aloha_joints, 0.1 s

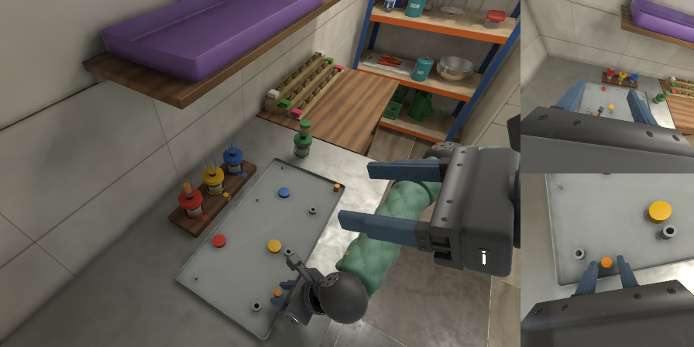R joints 52 31 -81 115 20 -87 81, 695 0 31, 59 0 -81, 0 -100 -1, 35. L joints 126 29 -109 141 51 -87 115, 605 7 487, 88 -3 -47, -3 -100 1, 75. Torso joints 761. Base. Camera 599 232 725, 37 -57 -73, -84 -54 -1
[2.205, 0.514, -1.898, 2.458, 0.885, -1.524, 2.009, 0.68, 0.910, 0.539, -1.418, 2.012, 0.347, -1.514, 1.416, 0.32, 0.761, 0.000, 0.000, 0.000]

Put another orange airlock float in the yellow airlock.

[2.205, 0.515, -1.898, 2.458, 0.884, -1.524, 2.009, 0.68, 0.910, 0.539, -1.418, 2.012, 0.347, -1.514, 1.416, 0.14, 0.761, 0.000, 0.000, 0.000]
